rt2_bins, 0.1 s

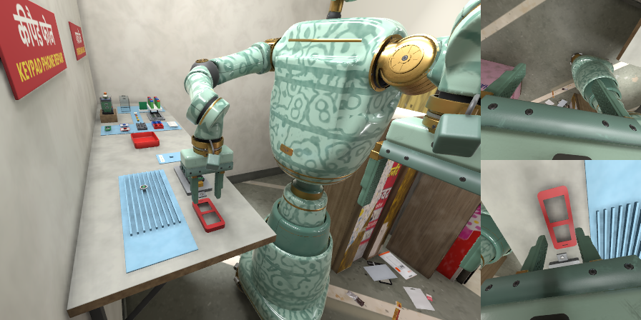R 465 74 51, 1 0 -100, 100 -5 1, 47. L 341 427 198, 0 0 -100, 0 -100 0, 110. Base. Camera 650 499 373, -49 -76 -43, -86 51 8

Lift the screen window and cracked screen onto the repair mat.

0 126 111 133 128 127 128 158 128 128 128 128 128 128 0 128 128 128
